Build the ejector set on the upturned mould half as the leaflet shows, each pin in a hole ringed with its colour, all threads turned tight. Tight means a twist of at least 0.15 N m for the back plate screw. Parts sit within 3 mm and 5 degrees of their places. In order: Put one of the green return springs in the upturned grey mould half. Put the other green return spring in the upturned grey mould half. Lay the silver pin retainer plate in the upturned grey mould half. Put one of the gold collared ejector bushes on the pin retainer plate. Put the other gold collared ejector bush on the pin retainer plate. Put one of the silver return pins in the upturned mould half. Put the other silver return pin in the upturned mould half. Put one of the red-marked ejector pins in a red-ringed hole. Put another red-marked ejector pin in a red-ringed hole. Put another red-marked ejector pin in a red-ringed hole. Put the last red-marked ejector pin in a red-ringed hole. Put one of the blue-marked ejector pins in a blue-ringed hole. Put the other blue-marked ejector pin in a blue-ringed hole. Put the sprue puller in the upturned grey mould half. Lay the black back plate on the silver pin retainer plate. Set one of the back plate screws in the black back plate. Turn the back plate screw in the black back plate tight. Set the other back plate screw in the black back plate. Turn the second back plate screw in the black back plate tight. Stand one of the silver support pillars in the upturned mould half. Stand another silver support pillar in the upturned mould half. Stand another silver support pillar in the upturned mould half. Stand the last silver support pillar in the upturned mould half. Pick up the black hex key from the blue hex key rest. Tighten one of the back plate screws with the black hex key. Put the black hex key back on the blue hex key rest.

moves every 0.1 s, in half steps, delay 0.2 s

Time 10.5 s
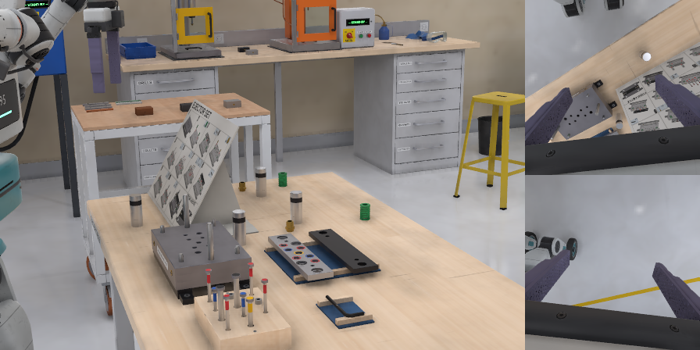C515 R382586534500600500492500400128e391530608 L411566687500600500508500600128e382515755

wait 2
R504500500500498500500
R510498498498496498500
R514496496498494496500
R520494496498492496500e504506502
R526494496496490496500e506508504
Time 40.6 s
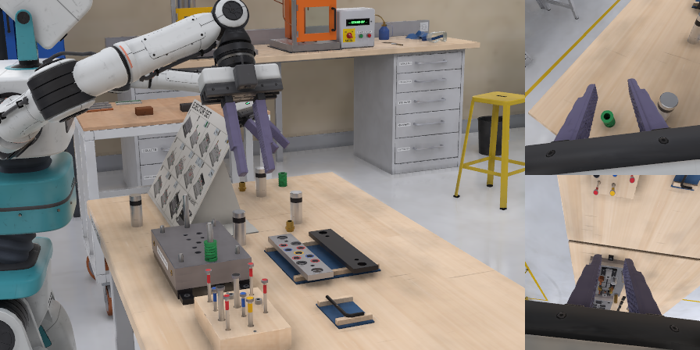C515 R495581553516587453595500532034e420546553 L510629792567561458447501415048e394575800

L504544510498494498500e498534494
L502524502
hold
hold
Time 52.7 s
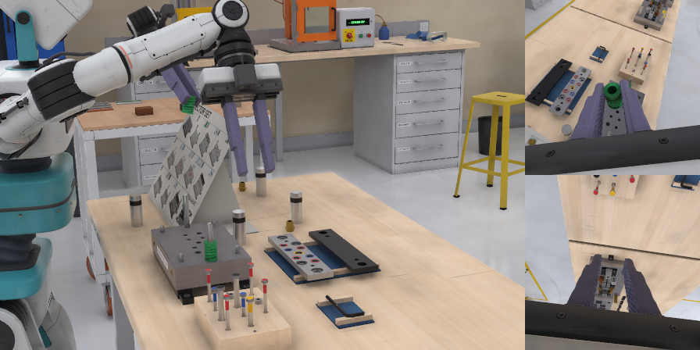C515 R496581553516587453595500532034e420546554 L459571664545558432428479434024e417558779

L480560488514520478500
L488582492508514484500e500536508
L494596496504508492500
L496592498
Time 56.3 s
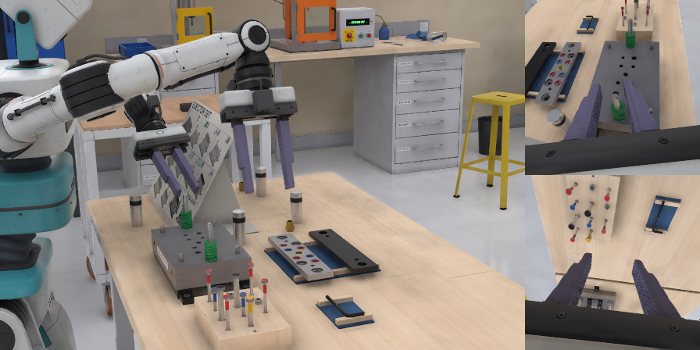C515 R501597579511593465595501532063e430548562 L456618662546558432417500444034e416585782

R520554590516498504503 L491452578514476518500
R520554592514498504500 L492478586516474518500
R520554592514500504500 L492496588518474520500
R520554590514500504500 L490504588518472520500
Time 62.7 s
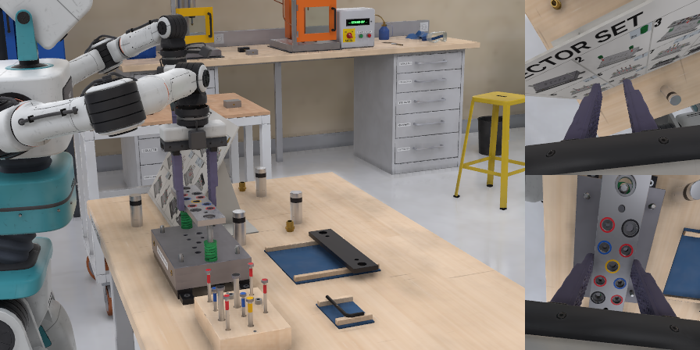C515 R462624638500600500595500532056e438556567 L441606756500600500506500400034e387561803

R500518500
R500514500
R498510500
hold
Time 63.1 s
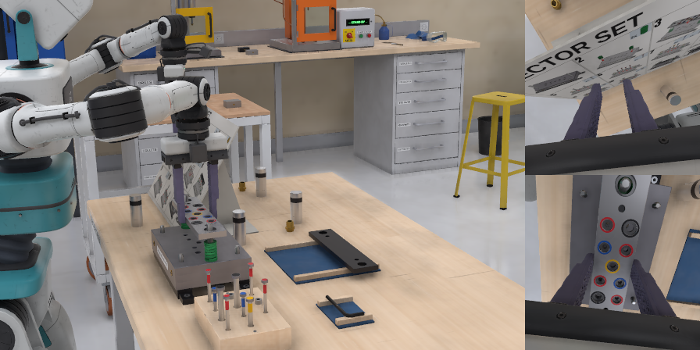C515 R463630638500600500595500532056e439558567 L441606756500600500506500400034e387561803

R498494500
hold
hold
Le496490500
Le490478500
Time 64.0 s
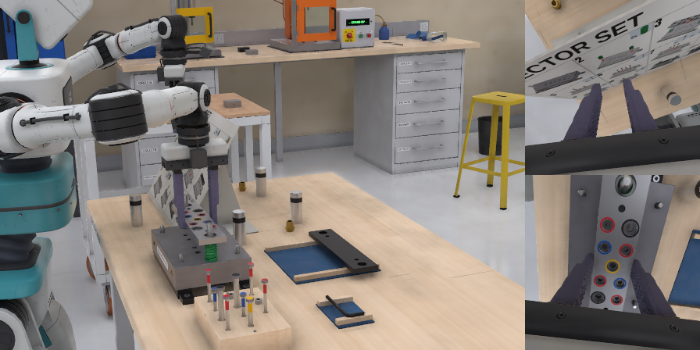C515 R462632638500600500595500532056e439559567 L441606756500600500505500400034e384555802

Le486464494
Le488464492
Le488464490
Le490464488
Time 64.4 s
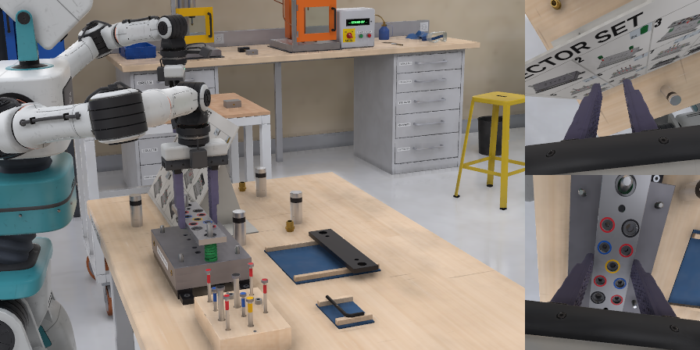C515 R462632638500600500595500532056e439559567 L441606756500600500506500400034e382549801

Le490468490
hold
hold
hold
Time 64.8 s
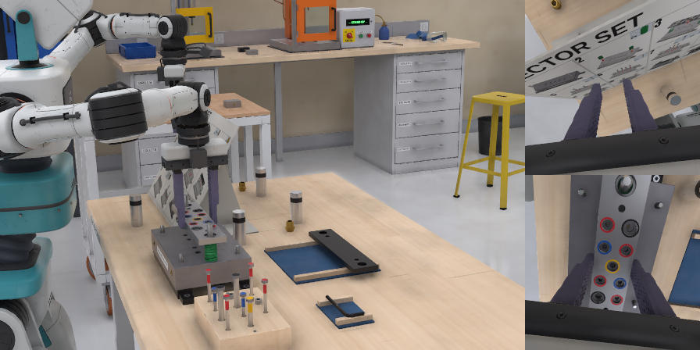C515 R462632638500600500595500532056e439559567 L441606756500600500506500400034e379541799

hold
R500500500500502500510
R500500498500502500508
hold
hold
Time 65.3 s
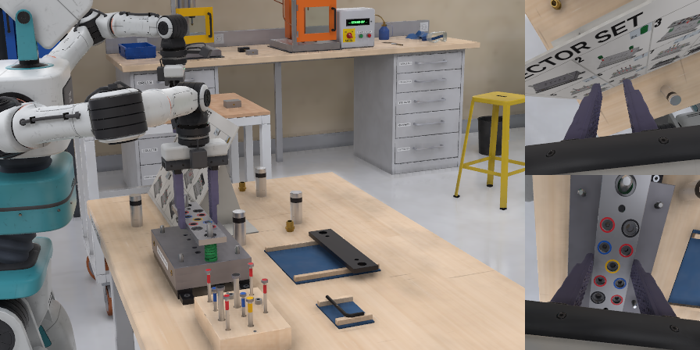C515 R463632638500600500595500531056e439559567 L441606756500600500505500400034e379541799

R498498500
R498478500
R500454500
R504436502500496500500
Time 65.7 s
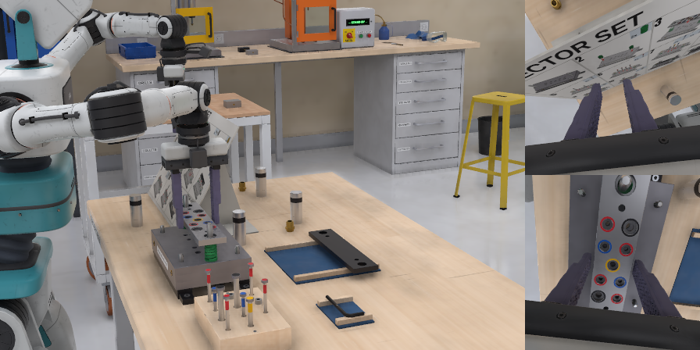C515 R463631638500600500595500531064e439559567 L441606756500600500505500400034e379541799

R508430506498492498497
R524450514496482496500
R538476521496470494500
R546492523496464494500
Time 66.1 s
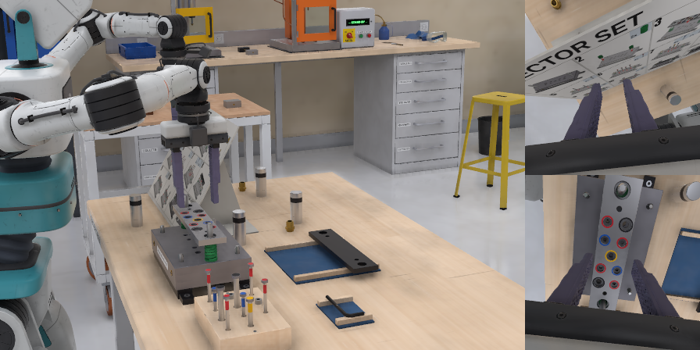C515 R463619639501600500594499534061e438554568 L441606756500600500505500400034e379541799

R546498525496464492496e517492532
R546500525496466490500e515492532
R546500525496466492500
R546500525496464492500
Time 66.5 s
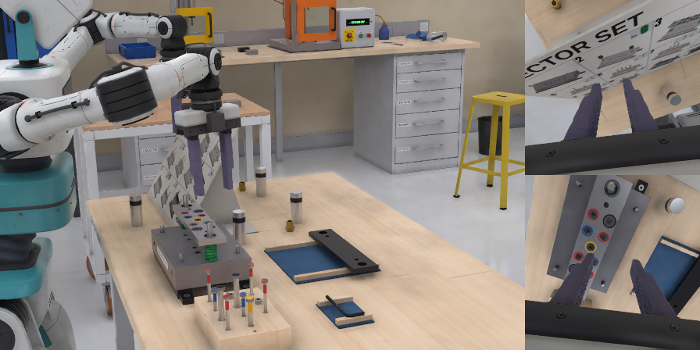C515 R473615644506600497582497556057e442552576 L441606756500600500505500400034e379541799

R546500525496464492496
R544500525496466490500
R545500527498466490497
R547498527498464492500
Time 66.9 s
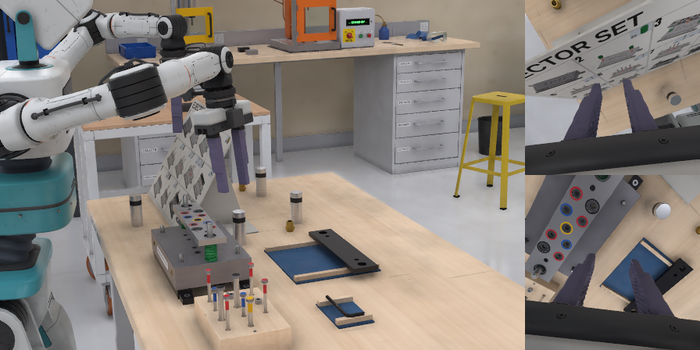C515 R484615650513599496561495579053e446552584 L441606756500600500505500400034e379541799

R546498525496464492500
R544500525496466492500
R545500527496466490496
R547498527498464490500
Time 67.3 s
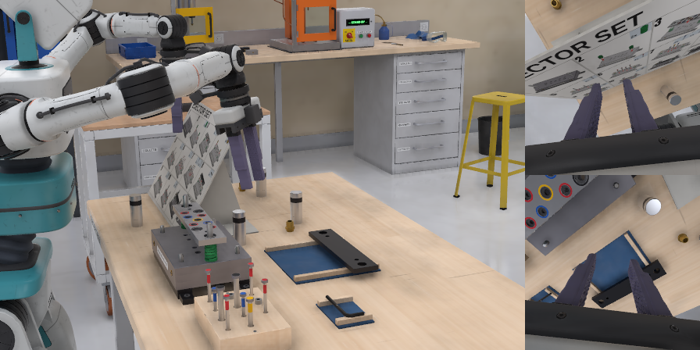C515 R494615656520598498537494593050e449553591 L441606756500600500505500400034e379541799

R547500527498464492500
R543502527496466492500
R541502529496466492496
R537502531498464490500
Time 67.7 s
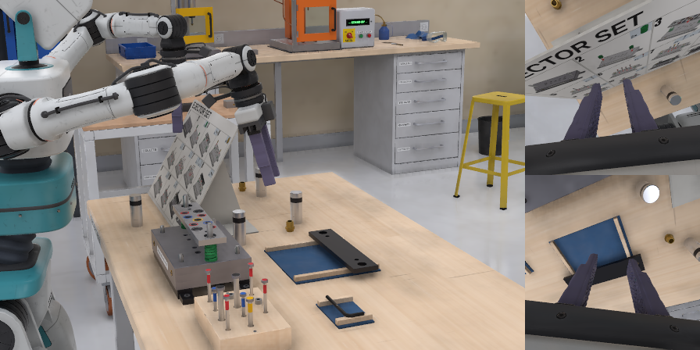C515 R503615662525597501514495599046e450554595 L441606756500600500505500400034e379541799

R533506531500464490500
R527512534500466492500
R523514536500466492500
R519516538502464492500
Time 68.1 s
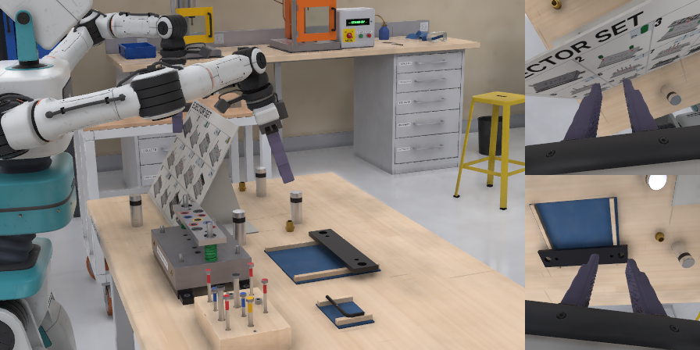C515 R512616669530595508483497599042e452557601 L441606756500600500505500400034e379541799

R513518538504464492500
R507522540504466492500
R503526542504466492500
R501528542504464494500
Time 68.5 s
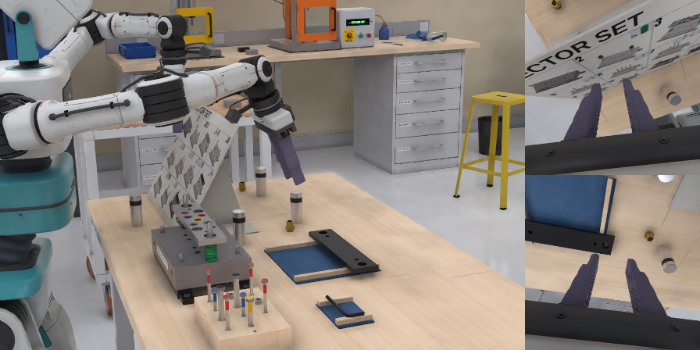C515 R515620677532593516460498592042e453560603 L441606756500600500505500400034e379541799

R497528542506464494500
R495530544506466494500
R495530544506466494500
R493528544506464494500
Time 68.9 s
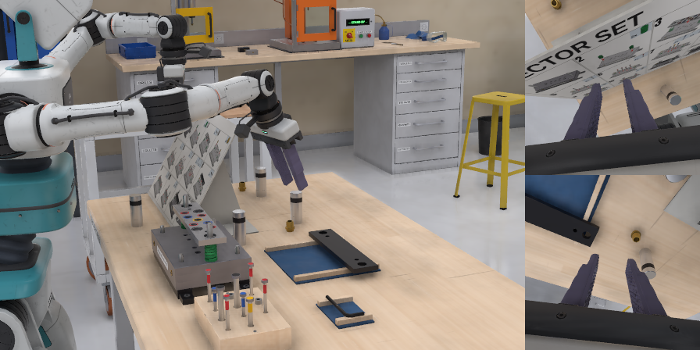C515 R515626686531591528436498577042e454566604 L441606756500600500505500400034e379541799

R493530542506464492500
R495542538506468492500
R495552534504472496500
R496550522502482498500
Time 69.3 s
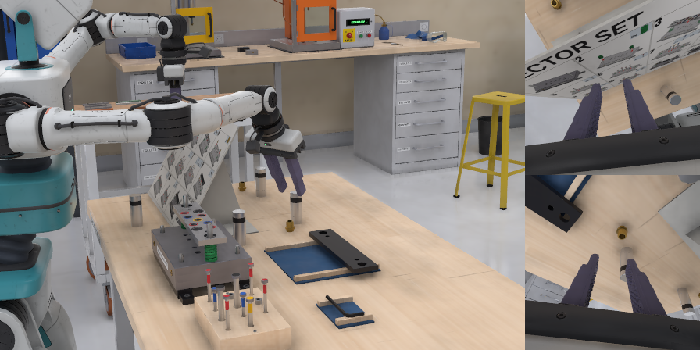C515 R514633696526588539418499557042e454572607 L441606756500600500505500400034e379541799

R498542508502494498500
R500524500
hold
R500500500
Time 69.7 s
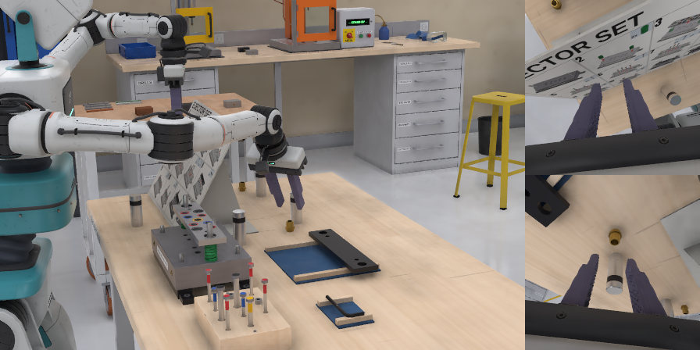C515 R513643701522587545411500545042e454579610 L441606756500600500505500400034e379541799

hold
R500504498
R498518496
R496532496500498500500e498510496
R498536498e498512500
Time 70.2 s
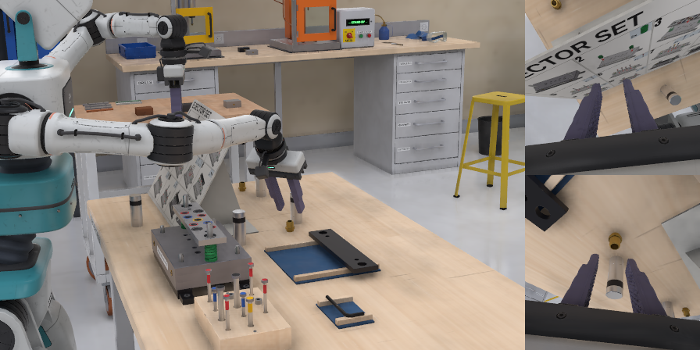C515 R513646701522587545411500545042e454581610 L441606756500600500505500400034e379541799

R500532498
R500520500
hold
R500500500
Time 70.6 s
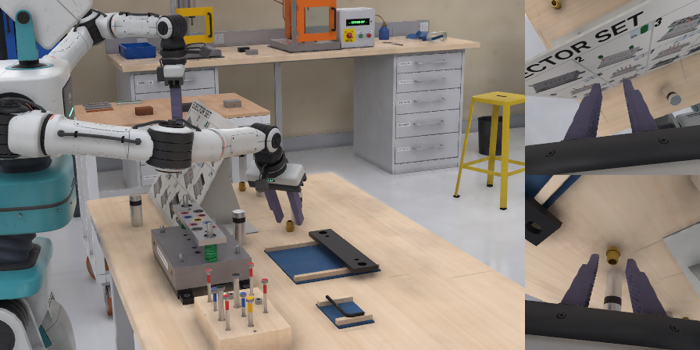C515 R513652700522587545410500544042e454583610 L441606756500600500505500400034e379541799

R500500500500500500460
R500500500500500500460
R500500500500500500460
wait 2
R500500500500500500478
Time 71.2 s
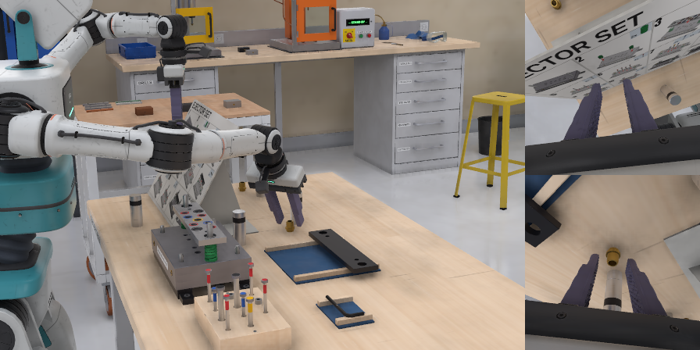C515 R513653700522587545410500544033e454583610 L441606756500600500505500400034e379541799

hold
hold
R500496500
R498476498
R496454490500498500500
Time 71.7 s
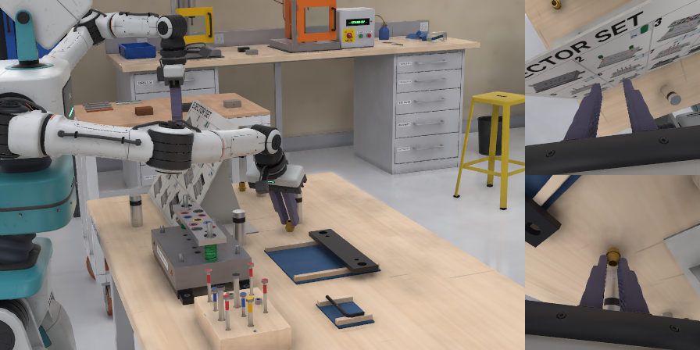C515 R513653700522587545410500544017e454583610 L441606756500600500505500400034e379541799

R483444468500488500500
R469444443500478500500
R461450425500472502500
R457458419500470502500
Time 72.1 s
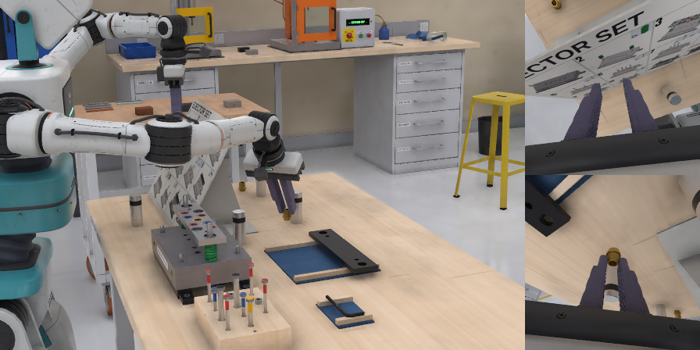C515 R510643695520586546408501539017e454579605 L441606756500600500505500400034e379541799

R454462417500468502500
R452464415498468502500
R452464413498468502500
R452464413500468502500
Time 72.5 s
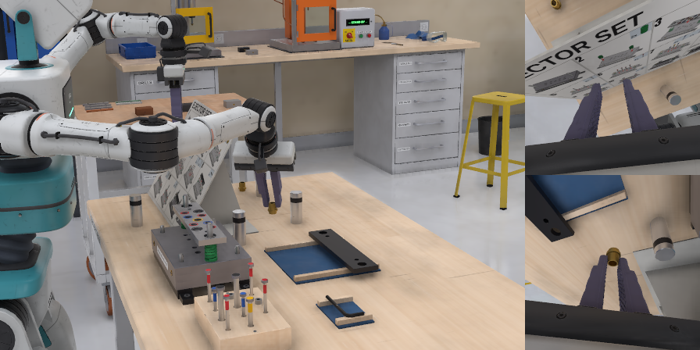C515 R500632675508587549401500514017e448576582 L441606756500600500505500400034e379541799

R454462413500468502500
R454462413500468500500
R454464413500468500500
R454464413498468502500e467484455
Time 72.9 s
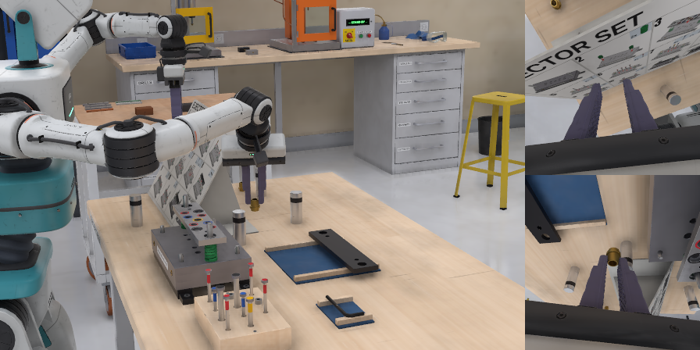C515 R490624655496587550400501491017e441574568 L441606756500600500505500400034e379541799

R454462413498468502500
R452464413500468502500
R454464411500468502500
R454464411500468502500
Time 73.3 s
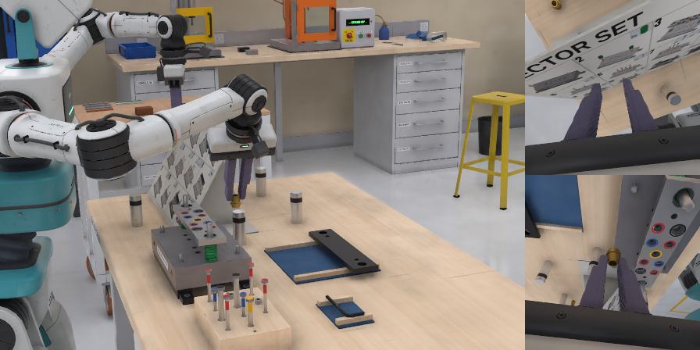C515 R481616638486587548405501470017e435572560 L441606756500600500505500400034e379541799

R456478417498470502500
R463496425498474500500
R477518452500482500500
R490530480500492502500
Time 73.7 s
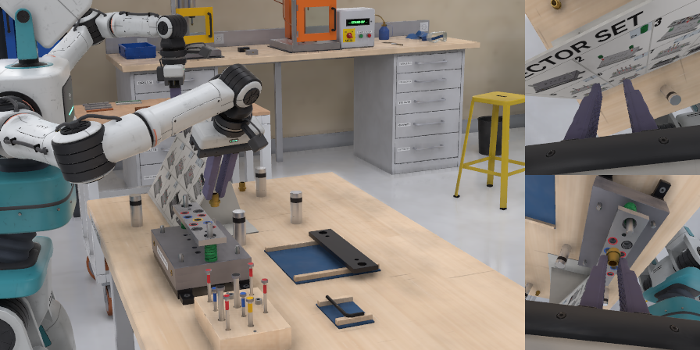C515 R471611617475587542415501448017e425571551 L441606756500600500505500400034e379541799

R498522496
R500508500
hold
hold
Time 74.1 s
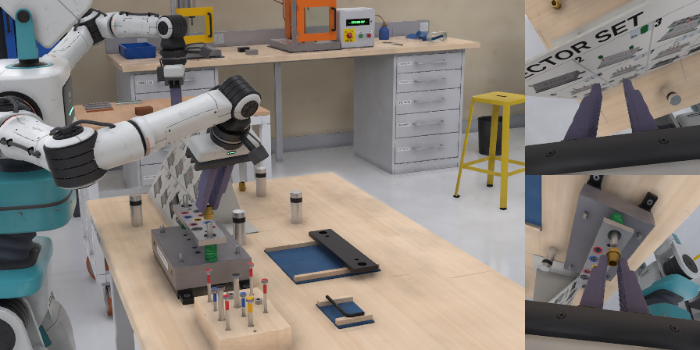C515 R469615615472587542417500445017e424572550 L441606756500600500506500400034e379541799

R502510498
R504522498
R504528500
R502530500
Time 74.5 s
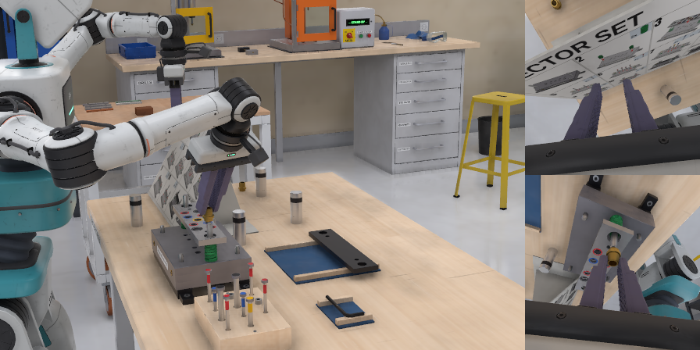C515 R469617615472587541417500445017e424572550 L441606756500600500505500400034e379541799

R500530500
R500528500
R500522500
R500516500
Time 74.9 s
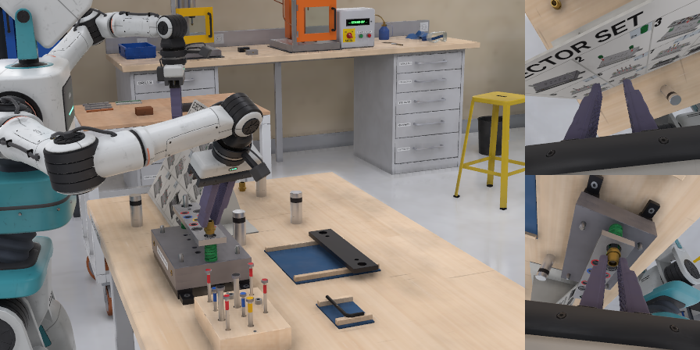C515 R470623615472587542417500445017e424574550 L441606756500600500505500400034e379541799

R500510500
hold
hold
hold
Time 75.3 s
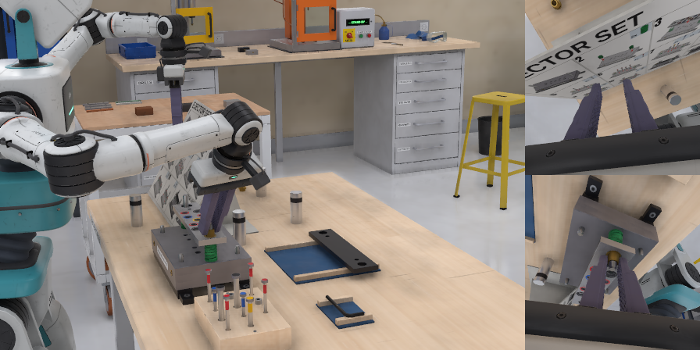C515 R470626615472587542417500445017e423576550 L441606756500600500505500400034e379541799

R500498500500500500510 L500476500
R500496500 L500452500
R500478500 L500436500
R500458498e502482502 L500432500e498474484
R506442488498500498500 L500428500e498470482
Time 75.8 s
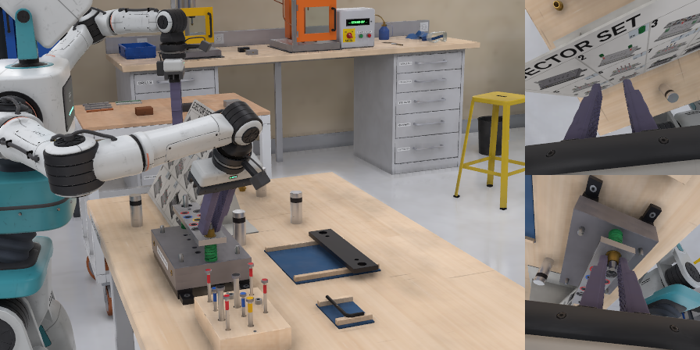C515 R470626615472587542417500445017e424575550 L441599756500600500505500400034e379539798

R511438472494500496500 L500424500500498500500e500472482
R523454444488500492500 L502416500498492502500e504468478
R533474419482500488500 L504412498496484502503e506464474
R536486409480500488500 L508434496494474502500
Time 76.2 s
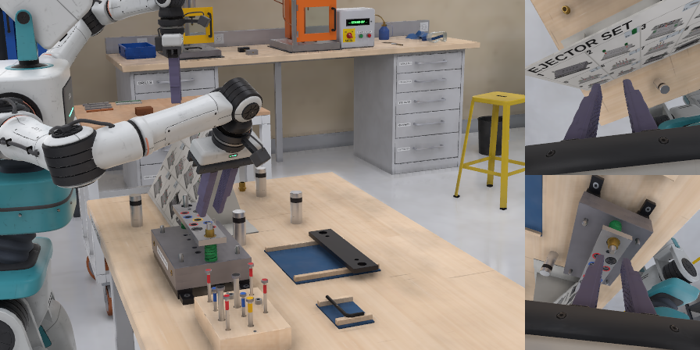C515 R471614612474588540417500445027e424571550 L441585756501600500506500400034e379534795

R538492407480498488500 L510466498492468502505
R540492407478498486500 L510492498492466504500
R538490407478500486500 L510504498490464504500
R538490405478500486500 L510508496490464504500
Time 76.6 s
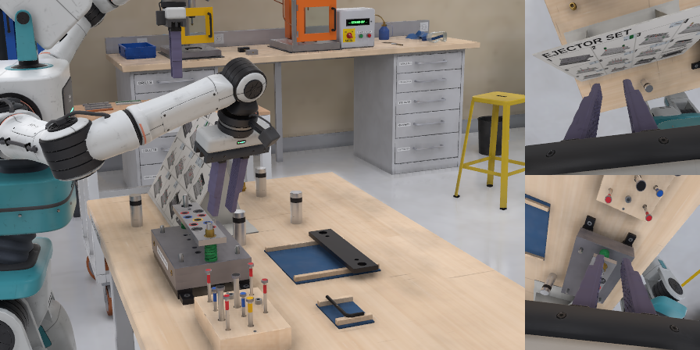C515 R479610592482595527417500445027e424568550 L443570755499600495524495403038e380528791

R538490405478500486500 L510510496492464504500e500498500
R538490411480500486500 L510508498492466506500e498498500
R535492419482500486500 L510506498490466506500e500502500
R527494438484500490500 L510508498490466506500e500504502
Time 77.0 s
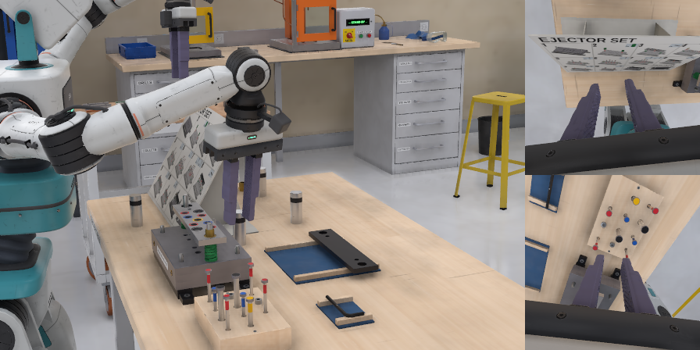C515 R489607569493599510417500445027e424565550 L445572754498599487553490416039e380528791

R519496458488500492500 L510508498492466506500
R510498480 L512508498492466506500e506514508
L510508498492464508500e508518510
R502500500 L510506500492466508500e504510506
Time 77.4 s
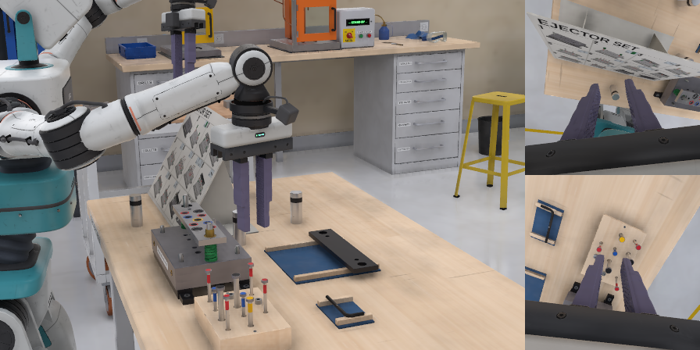C515 R494606558499600501417500445027e424564551 L447573754498598480571488431039e381529791

L510506498490466508500e500504504
L512506498490466508500
L512506500492466508500
L510506500492466510500e506518508
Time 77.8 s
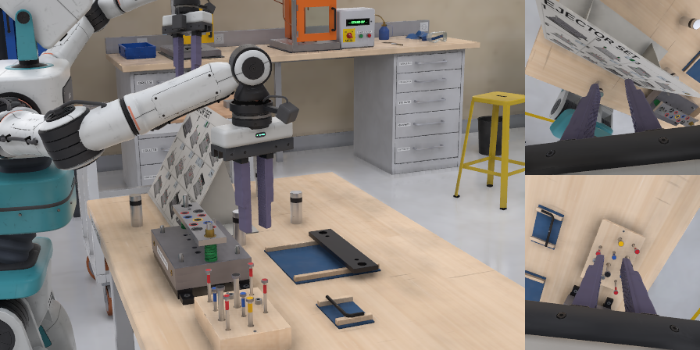C515 R494606557500600500417500445027e424564550 L449575754498596473588489454039e382532793

L510506500492466510500
L512506502492466510500
L512506500492468512500
L510506500492468512500
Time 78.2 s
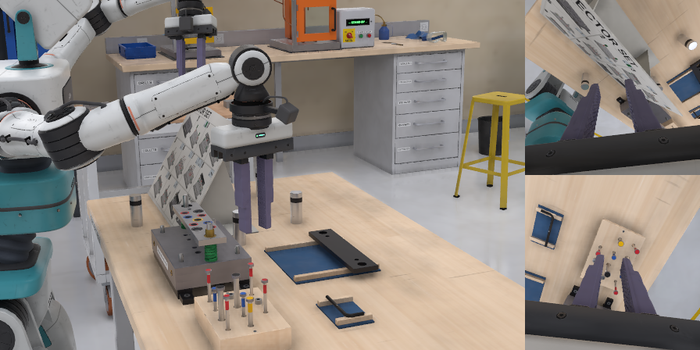C515 R494606557500600500417500445027e424564551 L452576754500594466598494483039e383535794

L510506502492466512500e502516508
L512506502490466512500
L512506502490468512500
L512506502492468512500
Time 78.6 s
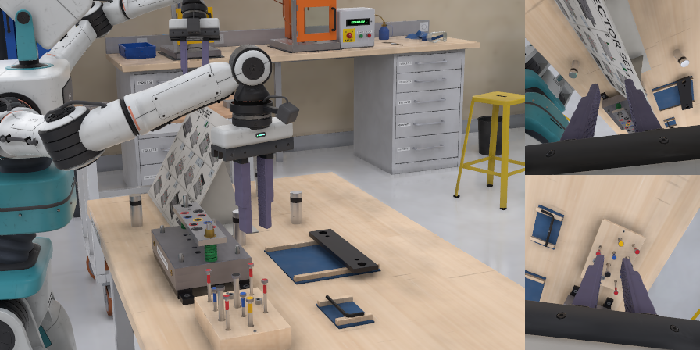C515 R494606557500600500417500445027e424564551 L454577754500592461600502506039e384536795

L510506504492468514500e504516506
L510506504492468514500
L512508504492468514500
L512506504492468514500
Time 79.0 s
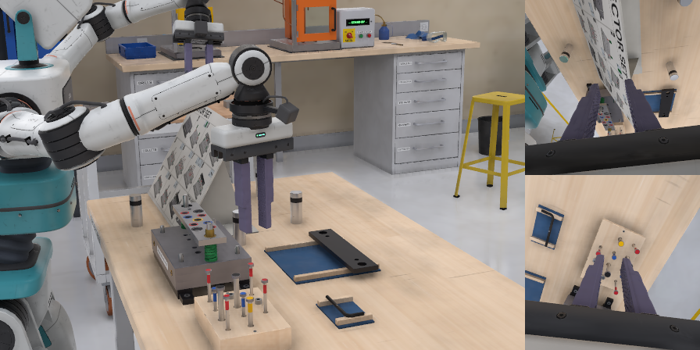C515 R494606557500600500417500445027e424564551 L457579754502589454594513530039e384539796

L512506504490468514500
L512506504490468516500e502518508
L510506506492468516500
L510506506492468516500
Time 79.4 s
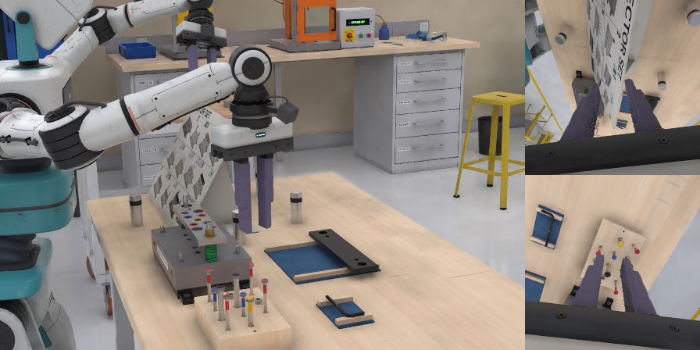C515 R494606557500600500417500445027e424565551 L459580755504586449582526551039e384541797

L512506506490468516500
L512508506490470516500
L512508506490470516500e502516506
L512506508490470516500
